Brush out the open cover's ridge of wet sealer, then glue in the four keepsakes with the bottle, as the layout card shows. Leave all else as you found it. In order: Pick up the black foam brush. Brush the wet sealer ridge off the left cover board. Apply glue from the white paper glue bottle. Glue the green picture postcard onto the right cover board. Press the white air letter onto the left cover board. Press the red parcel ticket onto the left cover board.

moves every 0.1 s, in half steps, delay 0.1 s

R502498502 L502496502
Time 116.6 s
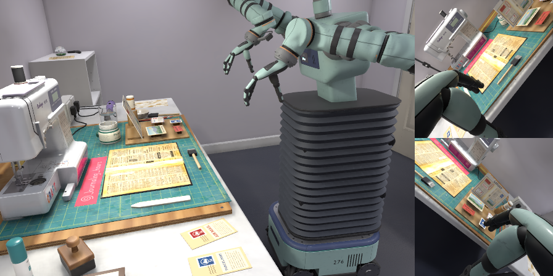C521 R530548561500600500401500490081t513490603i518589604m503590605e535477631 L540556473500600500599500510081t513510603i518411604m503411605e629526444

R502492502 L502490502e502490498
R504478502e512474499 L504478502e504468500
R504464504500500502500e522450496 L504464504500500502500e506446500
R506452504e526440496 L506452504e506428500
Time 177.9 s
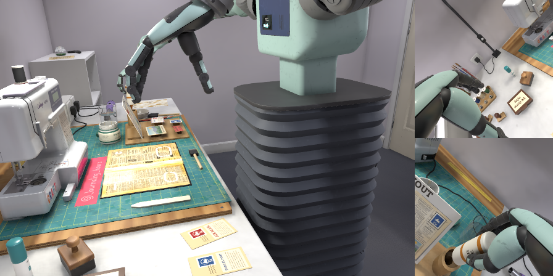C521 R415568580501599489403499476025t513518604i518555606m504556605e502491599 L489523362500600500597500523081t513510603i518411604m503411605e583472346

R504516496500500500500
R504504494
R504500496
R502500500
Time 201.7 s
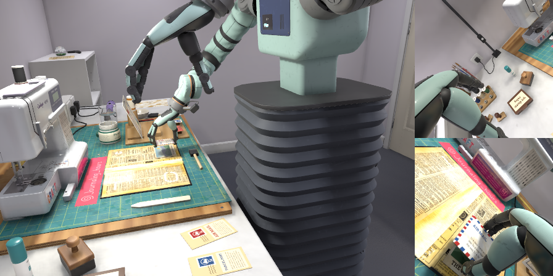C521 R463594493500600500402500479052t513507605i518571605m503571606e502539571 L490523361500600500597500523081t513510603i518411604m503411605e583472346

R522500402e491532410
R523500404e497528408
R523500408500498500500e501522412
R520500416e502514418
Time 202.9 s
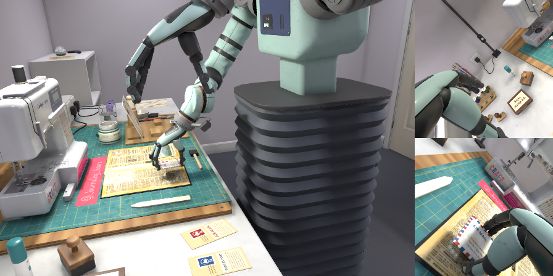C521 R471595455500600500403500478052t513507605i518571605m503571606e501550535 L490523361500600500597500523081t513510603i518411604m503411605e583471346

R502498504
hold
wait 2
R498512500
R496526498498502500500
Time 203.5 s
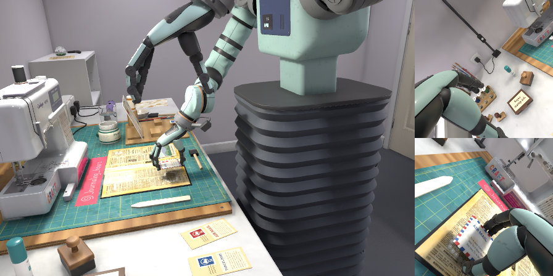C521 R471596455500600500403500478052t513507605i518571605m503571606e501550535 L490523361500600500597500523081t513510603i518411604m503411605e583472346

R498526500
R502520500500502500500
R502510502
hold
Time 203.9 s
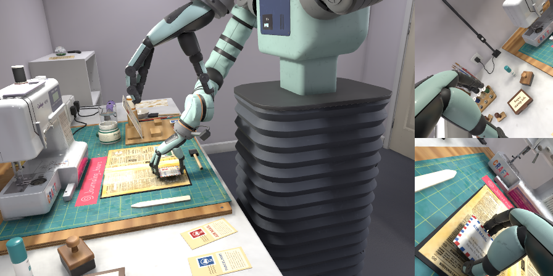C521 R471601454500600500402500479052t513507605i518571605m503571606e502550534 L490523361500600500597500523081t513510603i518411604m503411605e583472346

hold
hold
Rt500495500i500506500m500506500
hold
Rt500495500
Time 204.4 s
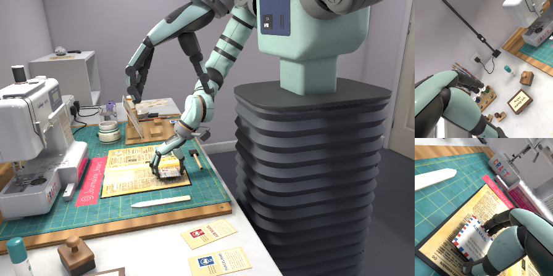C521 R471602455500600500402500479057t513505605i518574606m503574606e502550534 L490523361500600500597500523081t513510603i518411604m503411605e583472346

hold
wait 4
R500494502
R502486502
R502486502
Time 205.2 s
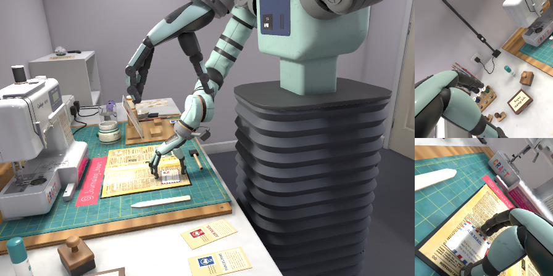C521 R471601455500600500402500479063t513501605i518577605m503577606e502550534 L490523361500600500597500523081t513510603i518411604m503411605e583472346

R500492502
Re492496499
hold
hold
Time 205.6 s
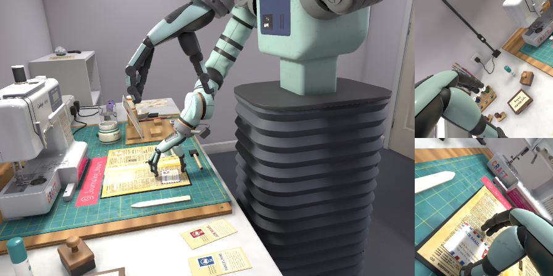C521 R471600455500600500402500479063t513501605i518577605m503577606e501550534 L490523361500600500597500523081t513510603i518411604m503411605e583472346

Rt500505500i500495500m500495500
Rt500511500i500489500m500489500
Rt500511500i500488500m500488500
Rt500511500i500489500m500489500
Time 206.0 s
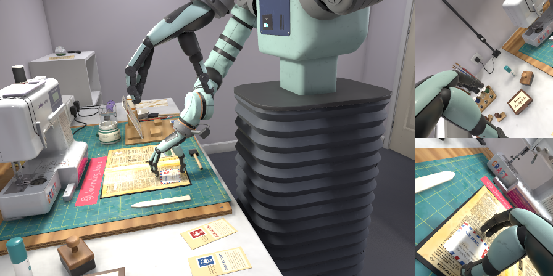C521 R471600455500600500402500479054t513506605i518572605m503572606e501550534 L490523361500600500597500523081t513510603i518411604m503411605e583472346

Rt500503500i500495500m500494500
Rt500503500i500496500m500496500
Rt500503500
Rt500501500
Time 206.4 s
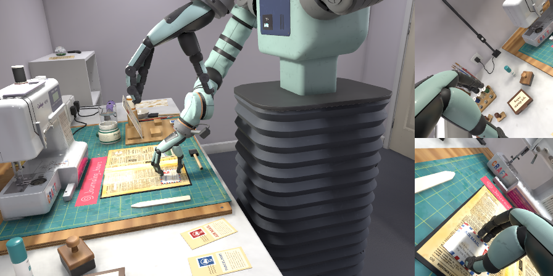C521 R470600455500600500402500479034t513515605i518561605m503561606e501550534 L490523361500600500597500523081t513510603i518411604m503411605e583472346

Rt500501500i500499500
Rt500502500i500501500
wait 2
R502498502
R502502504i500499500
R502504506
R502504506
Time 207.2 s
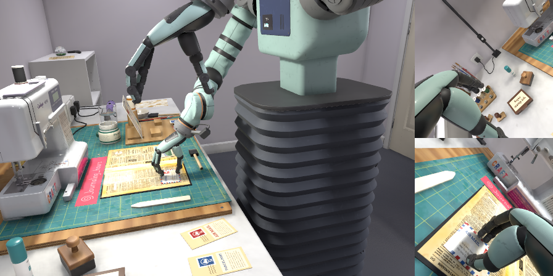C521 R471600455500600500402500479032t513517605i518562606m503561606e501550535 L490523361500600500597500523081t513510603i518411604m503411605e583472346

R502504506
R502504506
R502502506
R502502504
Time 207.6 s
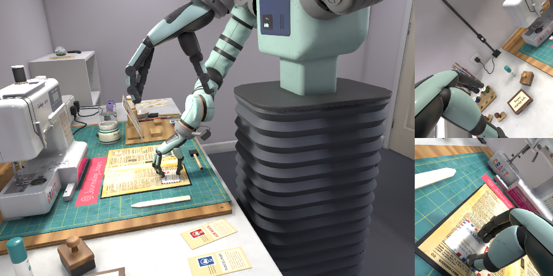C521 R471601455500600500402500479031t513517605i518561605m503561606e502550535 L490523361500600500597500523081t513510603i518411604m503411605e583472346

hold
hold
R500482504t499495500i500506500m500505500
R501460510t499487499i500513499m500513499
R500452528t500486500i500513500m500514500
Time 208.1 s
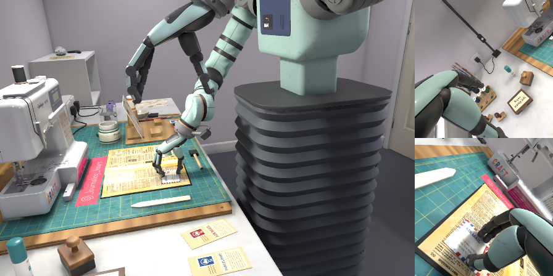C521 R471600456500600500402500479033t513517605i518562606m503562606e502550536 L490524361500600500597500523081t513510603i518411604m503411605e583472346

R500456552t500491500m500509500e498494548
R498470578m500503500e498490572
R498486598e505484592
R496494607e508478600
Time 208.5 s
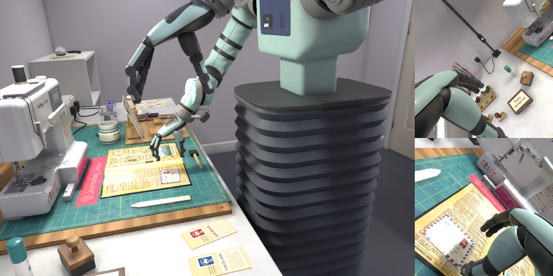C521 R470592466500600500402500479058t512504605i518574606m503575605e502549547 L490523361500600500597500523081t513510603i518411604m503411605e583472346

R496494607e510468600
R496496607e512460599
R496494607e516450597
R496494609e517442593
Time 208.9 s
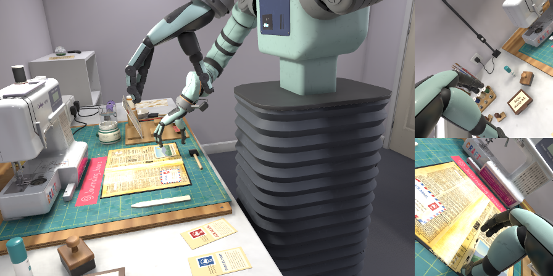C521 R469591490500600499402500479058t512504605i518575606m503575605e504542569 L490523361500600500597500523081t513510603i518411604m503411605e583472346

R496494607e521434589
R496496607e522428583
R496494607e526422574
R496494607e527418566
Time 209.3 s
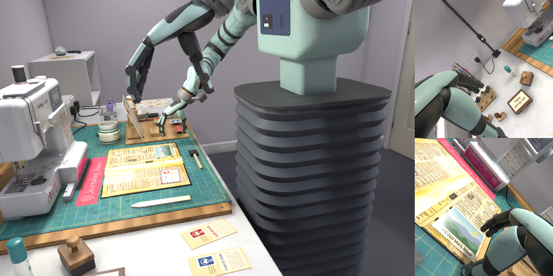C521 R468590513500600499402500479058t512504605i518575606m503575605e509528589 L490523361500600500597500523081t513510603i518411604m503411605e583472346

R496494607e529416558
R496496607e528416548
R496494607
R496492607
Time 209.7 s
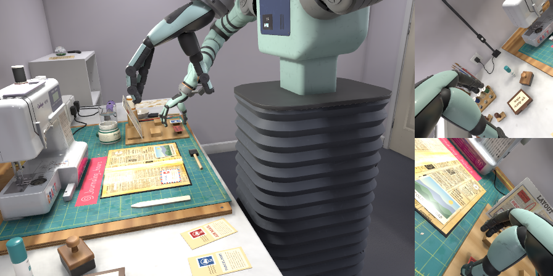C521 R467589537500600500402500479058t512504605i518575606m503575605e515509602 L490523361500600500597500523081t513510603i518411604m503411605e583471346

R498494606
R498494600
R497494592
R498496572
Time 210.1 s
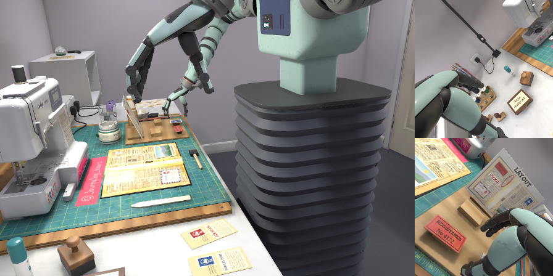C521 R466588560500600500402500479058t512504605i518575606m503575605e521493608 L490523362500600500597500523081t513510603i518411604m503411605e583471346

R500496548
R500496524
hold
hold
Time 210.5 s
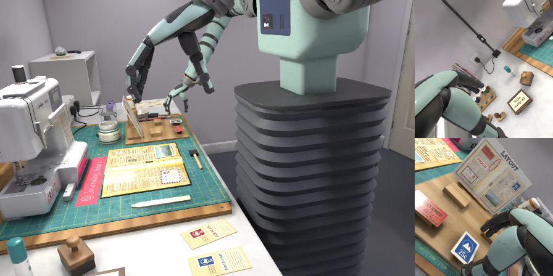C521 R466588572500600499402500479058t512504605i518575606m503575605e523487609 L490523362500600500597500523081t513510603i518411604m503411605e583471346

R502498500
hold
R500500500
R496512498
R494528496
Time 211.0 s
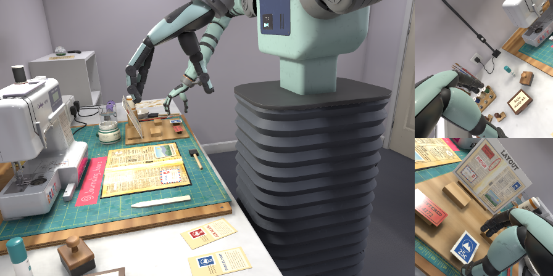C521 R465589572500600500402500479058t512504605i518575606m503575605e523488609 L490523362500600500597500523081t513510603i518411604m503411605e583471346

R494536496
R496538496
R498534498e496534494
R500524500e496526494
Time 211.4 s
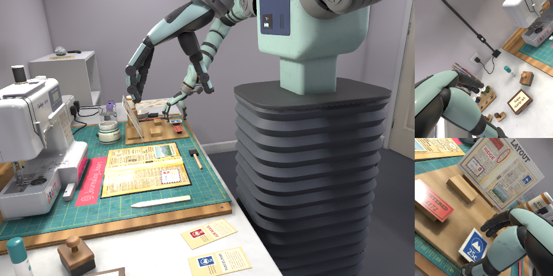C521 R464597571500600500402500479058t512504605i518575606m503575605e523496608 L490523362500600500597500523081t513510603i518411604m503411605e583471346

R502512500e498510498
Re500502500
hold
hold
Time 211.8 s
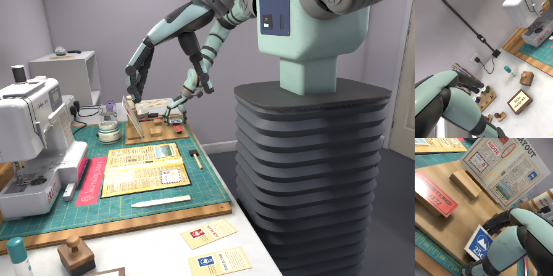C521 R464600571500600500402500479058t512504605i518575606m503575605e522500607 L490523362500600500597500523081t513510603i518411604m503411605e583472346

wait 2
R500496500
R500496498
hold
R502496500
hold
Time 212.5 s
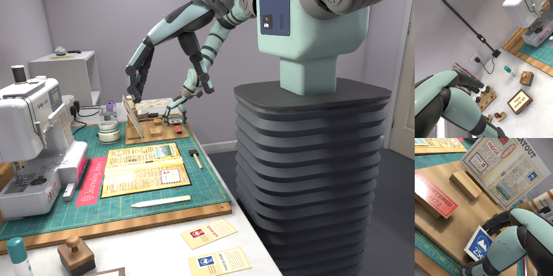C521 R464600571500600500402500479058t512504605i518575606m503575605e522500607 L490523362500600500597500523081t513510603i518411604m503411605e583472346

hold
Rt500505500i500496500m500495500
hold
Ri500496500m500495500
Rt500501500i500500499m500499500
Ri500499500
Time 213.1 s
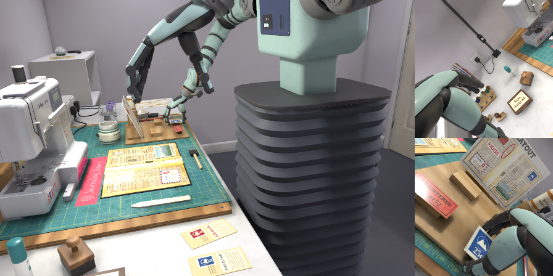C521 R464600571500600500402500479049t513508605i518571605m503570605e522500607 L490523362500600500597500523081t513510603i518411604m503411605e583472346

Rt500501500i500498500m500499500
Ri500499500m500499500
Ri500499500
Rt500501500i500499500m500499500
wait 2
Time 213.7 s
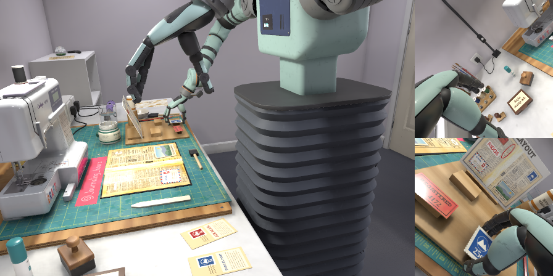C521 R464600571500600500402500479048t513509605i518569605m503569605e522500607 L490523362500600500597500523081t513510603i518411604m503411605e583472346

Rt500501500i500499500
Rm500499500
Rm500499500
R502492500m500500499
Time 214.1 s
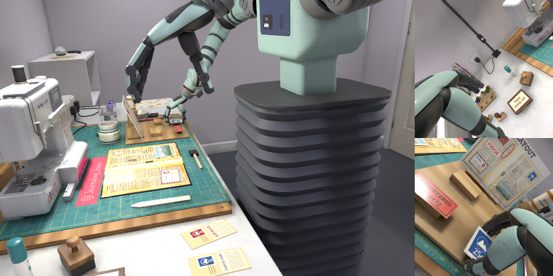C521 R464600571500600500402500479046t513510605i518568605m503568605e522500607 L490523362500600500597500523081t513510603i518411604m503411605e583472346

R502480500m500501500
R504468498m500501500
R505458492
R498460470
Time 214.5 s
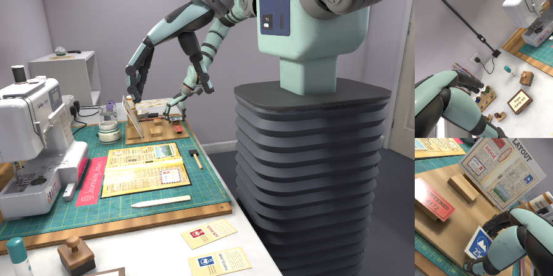C521 R464596570500600500402500479046t513510605i518568605m503568605e522496608 L490523362500600500597500523081t513510603i518411604m503411605e583472346

R488474443
R480488421
R473494408
R470496400
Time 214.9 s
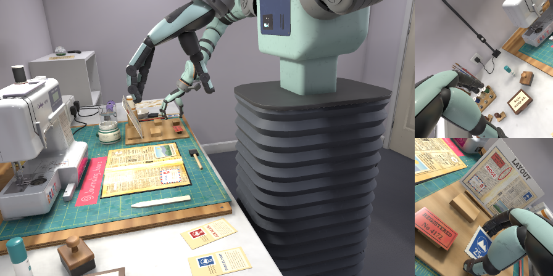C521 R461591559500600500402500479046t513510605i518568605m503568605e518497607 L490523361500600500597500523081t513510603i518411604m503411605e583472346

R472496398
R468496402e451558458
R461498407e446554450
R449500410e445552442
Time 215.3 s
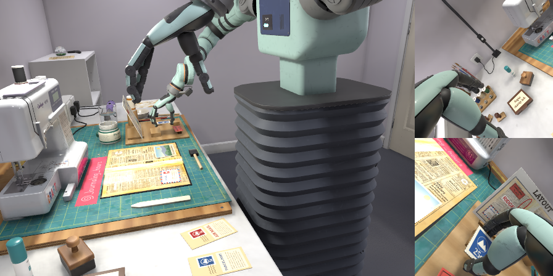C521 R454591537500600500402500479046t513510605i518568605m503568605e508510599 L490523361500600500597500523081t513510603i518411604m503411605e583472346

R439502416e445546436
R432504425500498502500
R425508434
R421510440
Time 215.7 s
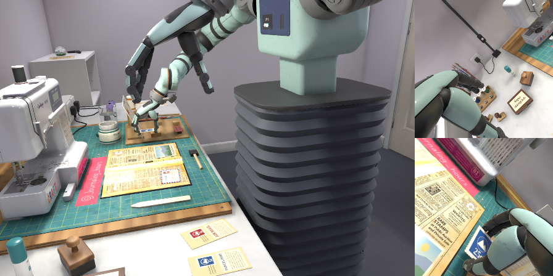C521 R441592518500600500402500478046t513510605i518568605m503568605e496520585 L490523361500600500597500523081t513510603i518411604m503411605e583472346

R422510446
R432508455498498502500
R452504470
R473502484
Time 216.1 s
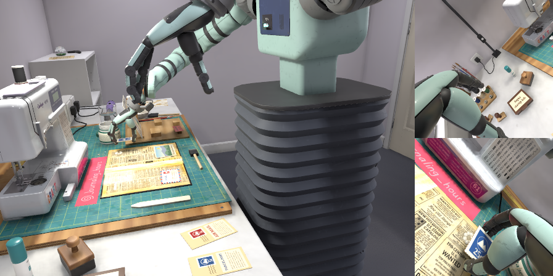C521 R424595505500600500403500478046t513510605i518568605m503568605e486525569 L489523361500600500597500523081t513510603i518411604m503411605e583472346

R492500495
hold
R502496504500500500500
hold
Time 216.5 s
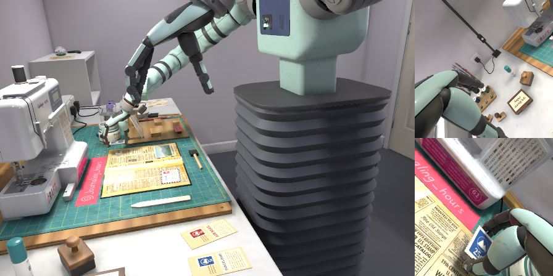C521 R421595503500600500403500477046t513510605i518568605m503568605e484525565 L490523361500600500597500523081t513510603i518411604m503411605e584472346

hold
hold
R498512498500502500500e495502488
R498526496
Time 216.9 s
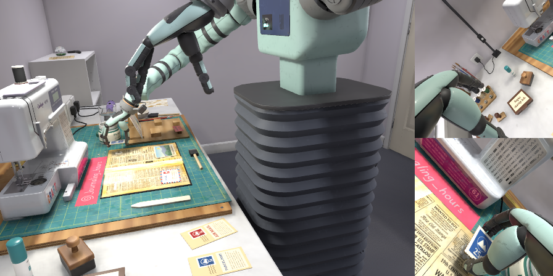C521 R420596503500600500403500477046t513510605i518568605m503568605e484525565 L490523361500600500597500523081t513510603i518411604m503411605e584472346

R498526498
R500520500
R502510500
hold
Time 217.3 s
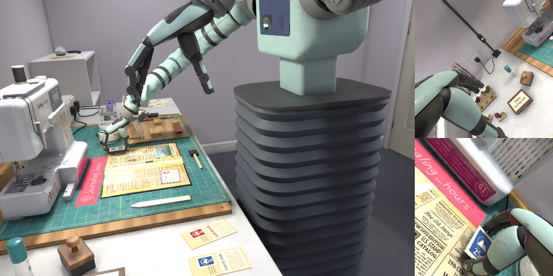C521 R420601502500600500402500478046t513510605i518568605m503568605e484527562 L489523361500600500597500523081t513510603i518411604m503411605e584472346

hold
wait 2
Rt500495500i500506500m500506500
R502498502
Rt500495500
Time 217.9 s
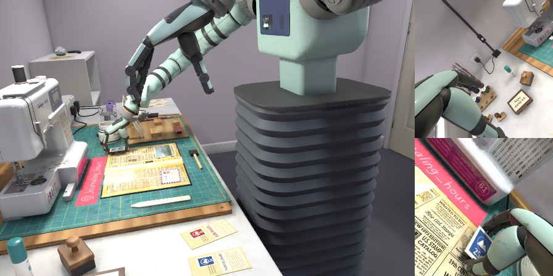C521 R420601502500600500402500478048t513509605i518569605m503570605e484528562 L490523361500600500597500523081t513510603i518411604m503411605e584472346

hold
hold
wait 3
R500492502
R500486502
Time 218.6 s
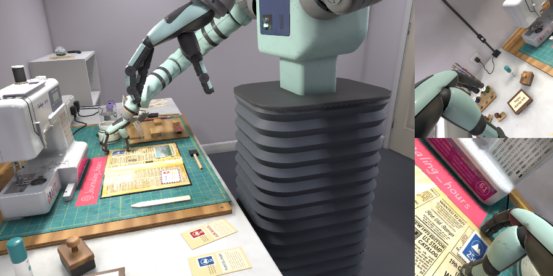C521 R420601502500600500402500478057t512505605i518574605m503574605e484528562 L490523361500600500597500523081t513510603i518411604m503411605e584472346

R502486502
hold
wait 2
Rt500505500i500494500m500494500
Rt500510500i500489500m500489500
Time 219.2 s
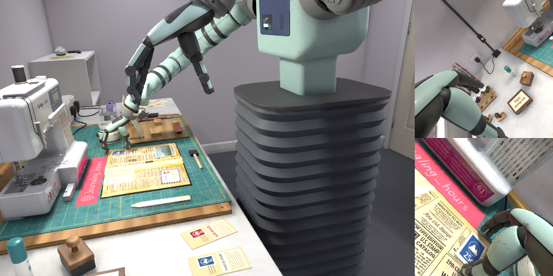C521 R420600502500600500402500478057t512505605i518574605m503574605e484527563 L490523361500600500597500523081t513510603i518411604m503411605e584472346

Rt500511500i500488500m500488500
Rt500510500i500489500m500489500
Rt500508500i500495500m500495500
Rt500503500i500497500m500496500
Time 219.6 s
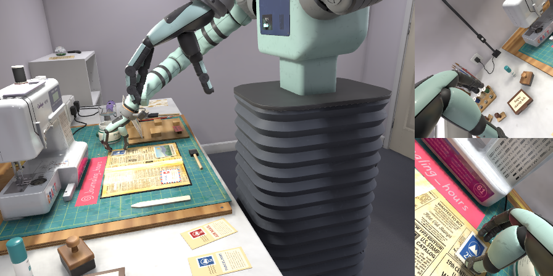C521 R420600502500600500402500478034t513515605i518561605m503562605e484527563 L490523361500600500597500523081t513510603i518411604m503411605e584472346

Rt500500499m500499500
Rt500500499i500498500m500499500
Rt500502500i500499500
Rt500501500
Rt500501500
R502500502t500501500
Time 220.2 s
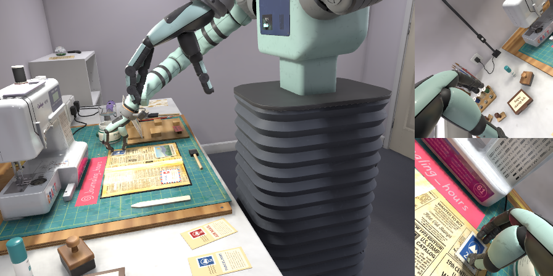C521 R420600502500600500402500478027t513519604i518558605m503559605e484527563 L490523361500600500597500523081t513510603i518411604m503411605e584472346

R502504504
R504506504
R504504504
R502502504
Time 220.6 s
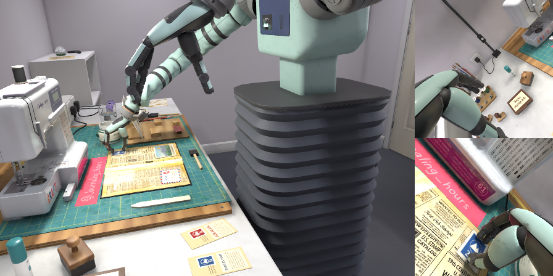C521 R420601502500600500402500478026t513520604i518558605m503559605e484527563 L490523361500600500597500523081t513510603i518411604m503411605e584472346

R502502504
hold
R502500502500502500500
hold
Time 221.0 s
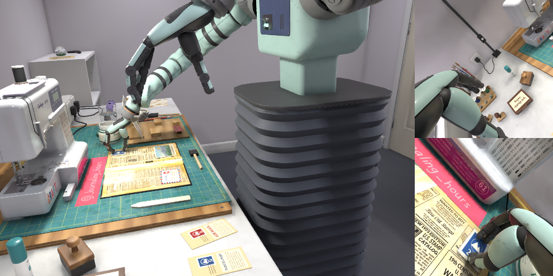C521 R420601503500600500402500478025t513520604i518558605m503559605e485528563 L490523361500600500597500523081t513510603i518411604m503411605e584472346

hold
R504480504t500497500i500504500m500503500
R508460505t500491500i500510500m500507500
R523450512500498500500t500493500i500508500
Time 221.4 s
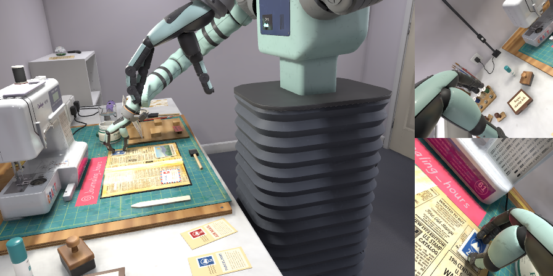C521 R421600503500600500402500479027t513520604i518559605m503559605e485527563 L490524361500600500597500523081t513510603i518411604m503411605e583472346

R544450525500496500500i500504500
R567464537500494500500e527474566
R586478546500494500500e538476571
R590486553500494500500e548476573
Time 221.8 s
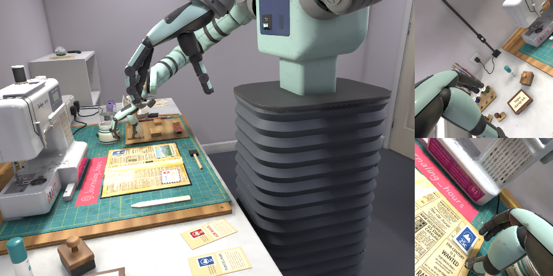C521 R430591508500600500403500476040t512513604i518566605m503565605e488522575 L489524361500600500597500523081t513510603i518411604m503411605e584472346

R589488557500494498500
R585490564500494498500
R582494570
R576496576500498498500
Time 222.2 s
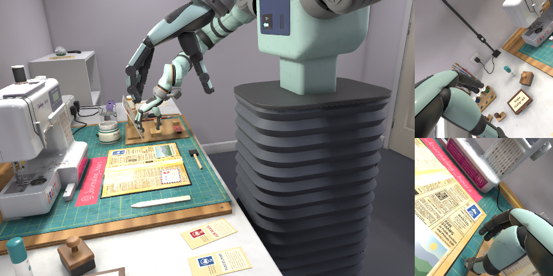C521 R449588520499600500404499472040t512513604i518566605m503565605e500516590 L490523361500600500597500523081t513510603i518411604m503411605e583471346

R568496581
R561496584
R552498578e543436539
R539500561
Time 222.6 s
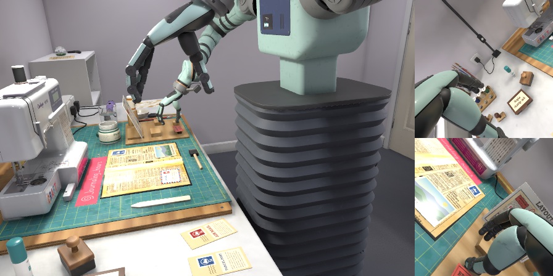C521 R464587537500600500404500471040t512513604i518566605m503565605e513505603 L490523361500600500597500523081t513510603i518411604m503411605e583471346

R527498540
R514498521
hold
hold
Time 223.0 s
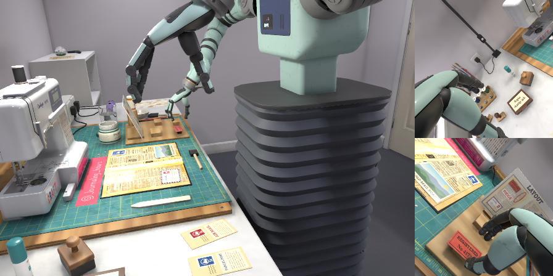C521 R470588547500600500404500471040t512513604i518566605m503565605e518498606 L490523361500600500597500523081t513510603i518411604m503411605e583471346

R502496500
R502498500
R498514498
R494528496
R492536497
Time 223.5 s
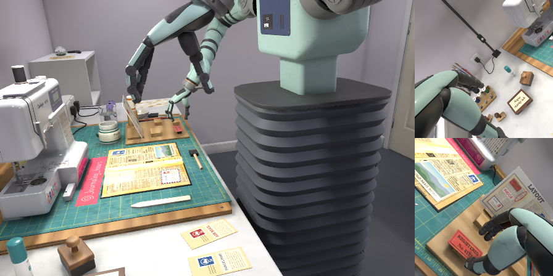C521 R470589547500600500404500471040t512513604i518566605m503565605e518499606 L490523361500600500597500523081t513510603i518411604m503411605e583471346

R494538496
R498534498
R502526500
R502512502
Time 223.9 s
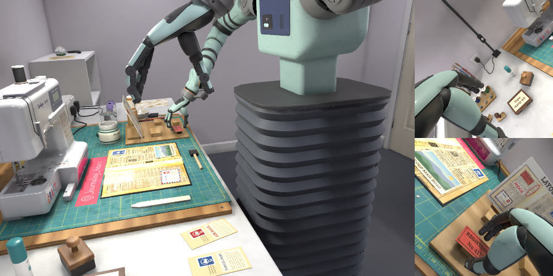C521 R468598546500600500404500471040t512513604i518566605m503565605e518507604 L490523361500600500597500523081t513510603i518411604m503411605e583471346

hold
R502496500
hold
Rt500503500i500497500m500497500
Rt500505500i500495500m500495500
